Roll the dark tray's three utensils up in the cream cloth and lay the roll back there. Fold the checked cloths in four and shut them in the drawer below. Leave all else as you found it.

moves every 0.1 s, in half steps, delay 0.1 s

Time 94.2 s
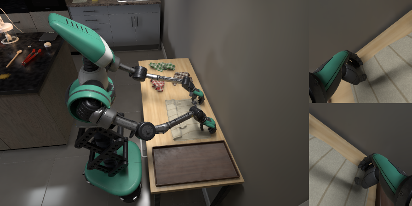C545 R583742437500600500600500509032t515524624i521571626m504570625r487571622l472573609e484689393 L578743500500600500400500491032t515476625i521429625m504429625r488429621l472427609e471691520

L498506499
R500506500i500500499 L500508500
R500508500i500499499 Lt500501500
L500508500500500500500t500501500
Lt500501500
Ri500501500r500498500l500498500
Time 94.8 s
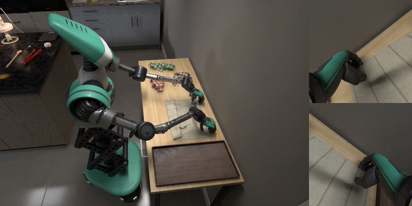C545 R583743437500600500600500509032t515524624i521570625m504570625r487571622l472573609e484689393 L578743500501600500400501491031t515476624i521429625m504430625r488429621l472427609e472691520

Rt501504500i500499500m500499500r500495500l500495500 Lt501502500m500500501
Rt501507499i500498500
Rt501512497i500495499m500497499 Lt500496500i500505500m500505500r500505500l500505500
R500506500500500500500t502518495i500491498m500495499l500498500
Rt501516495i500491498m500494499r500499500l500498500 Li500505500m500505500l500505500
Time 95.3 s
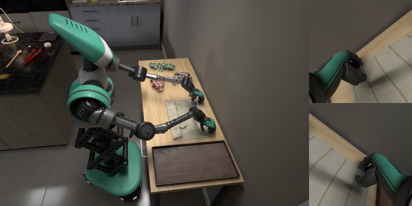C545 R583743437500600500600500509021t516532622i521568624m504568624r487566622l472568609e484689393 L578743500501600500400501491029t515476624i521431625m504432625r488432621l472429609e471691520

Rt501511497i500493499r500498500l500498500 Lt501495500i500505500m500505500r500505500l500505500
R502500501t498488504i500505502m500501501r500498500l500498500 L502500501t501495500i500505500m500505500l500505500
R502500501t498489506i500502503m500498502r500495500l500495500 Li500505500m500505500r500505500l500505500
Rt499491505r500495500l500495500 Lt500495500i500505500m500505500r500505500l500505500
Rt500499502i500498501m500497501r500495500l500495500 Lt500496500i500505500m500505500r500505500l500505500
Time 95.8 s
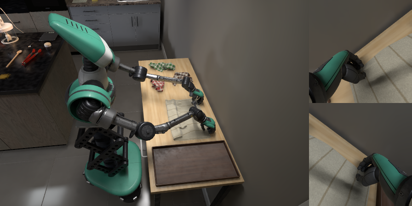C545 R583743437500600500600500509014t515534624i521562625m504564625r487562622l472564609e484689393 L578743500501600500400500491016t515470624i521439625m504440625r488439622l472437609e472691520

Rt500504500i500496500m500495500r500495500l500495500 Lt500495500i500505500m500505500r500505500l500505500
Rt500505500i500495500m500495500r500495500l500495500 Lt500495500i500506500m500505500r500505500l500505500
Rt500505500i500495500m500495500r500494500l500495500 Lt500495500i500506500m500505500r500505500l500505500
Rt500505500i500495500m500495500r500494500l500495500 L500502500t500495500i500506500m500505500r500505500l501505500
Rt500506500i500494500m500495500r500494500l500495500 Lt500494500i500506499m500505500r500505500l501505500
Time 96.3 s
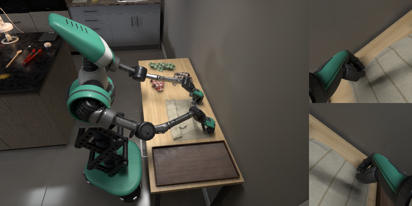C545 R583742437500600500600500509006t515537625i521558626m504557626r487554622l472556609e484689393 L578743500501600500400501491002t515464625i521447626m504447625r488446622l472445609e472691520

Rt500507500i500493500m500494500r500494500l500495500 Lt500494499i500506498m500505500r500505500l501505500
Rt500507499i500493499m500494499l500495500 Lt500492499r500505500l500504500
Rt500507499i500492498m500494499 Lt501489497i499507498m500503499
Ri500495499 Lt502481493i499510496m501504497
Rt501511496i500493498m500498499 Lt503474489i498515494m501506496
